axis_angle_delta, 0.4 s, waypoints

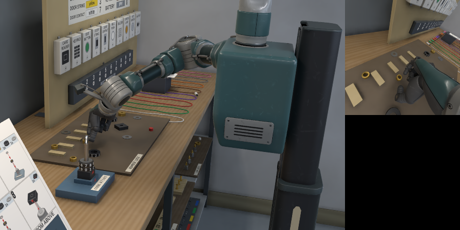R 530 -248 29, 26 13 -96, 41 -91 -1, 21, tips 17 22 107, 17 72 108, 7 43 74, -10 40 66, -21 39 59. Base. Camera 16 1088 605, 17 -93 -32, -98 -20 6

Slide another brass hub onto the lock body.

position: 1.5 -0.7 -2.5; rotation: 0.03 -0.03 1.00 8.1; gripper: 2.1; thumb: 0.0 0.0 0.0; index: 0.0 -0.1 0.0; middle: 0.0 0.0 0.0; little: 0.0 0.0 0.0
base: 0.0 0.0 0.0
